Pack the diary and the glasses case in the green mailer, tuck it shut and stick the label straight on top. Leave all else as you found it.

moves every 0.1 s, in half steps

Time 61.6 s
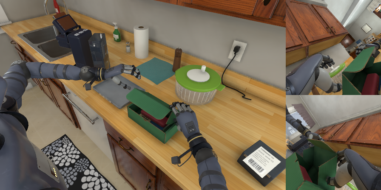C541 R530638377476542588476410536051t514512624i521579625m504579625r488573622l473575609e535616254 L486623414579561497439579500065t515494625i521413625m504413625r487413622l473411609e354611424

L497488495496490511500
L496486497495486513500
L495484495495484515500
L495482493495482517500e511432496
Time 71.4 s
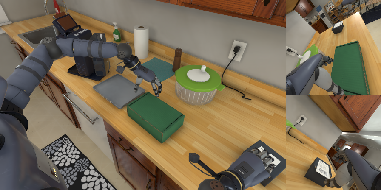C541 R583636318558574534564433537066t515506625i521587626m504588625r488588622l472589609e523598216 L502635411501600500404501529094t515508624i522399626m504399625r487398622l472400605e400584424

L496492530502540500500e520520500
L497494528502538500500
L498494522500530500500
L497496516500520502500
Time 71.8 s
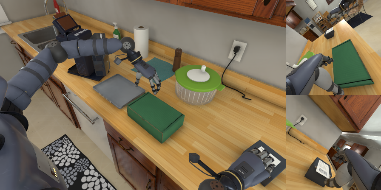C541 R583636318558574534564433537066t515506625i521587626m504588625r488588622l472589609e523598216 L501633416501600500415501553094t515508624i522399626m504399625r487398622l472400605e404588424

L498498508500510500500
L500500502500504500500
hold
hold
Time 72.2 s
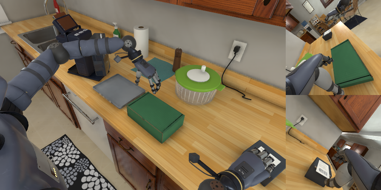C541 R583636318558574534564433537066t515506625i521587626m504588625r488588622l472589609e523598216 L501633417500600499418501558094t515508624i522399626m504399625r487398622l472400605e405589423

R508528500506500489500t500505500i500494500m500493500r500494500l500495500 Lt500493500i499504499m500508500r500506500l500506503
R514556501513500476500t500510500i500489500m500488500r500489500l500489500 Lt500488500i499510499m500513500r500511500l500511504
R518572502516498473500i500489500m500488500r500489500l500490500 Lt500489500i500510499m500513500r500511500l500511504
R522568504516498473500t500510500i500488500m500488500r500488499l500490500 Lt500489500i500511500m500512501r500511500l500510502
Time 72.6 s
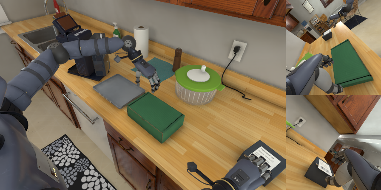C541 R586644319567563539555423532048t515514625i521577626m504577625r488578622l473579609e525602219 L501633417500600500418500557072t515497625i521409625m504411625r487408622l473411609e405589423

R524552511512498480500t500510500i500495500m500495500r500494499l500496500 Lt500488500i500513500m500512500r500511500l500513500
R525532517509498487500t500509500i500494500m500495500r500494500l500496500 Lt500488500i500513500m500512500r500511500
R527514518t501509498i500493499m500496499l500496500 Lt500490500i500506500m500505500r500510500l500503500
R526506515t500503500i500497500m500497500l500498500 Lt500498500i500505500m500504500r500505500l500501500
